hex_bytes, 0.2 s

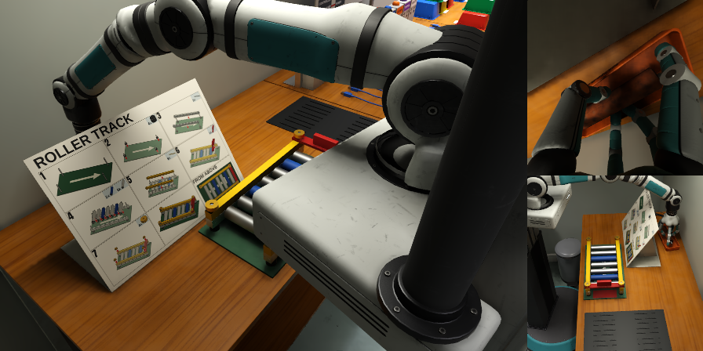R -408 627 765, 0 100 0, -87 0 49, 26, tips 0 -24 146, 89 -29 145, 10 17 145, -11 17 145, -89 -29 145. Base. Camera 662, -1 63 78, 100 1 0

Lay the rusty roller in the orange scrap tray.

8007FC869800800800EE7800800800800800800800800800800800800800800800800800800
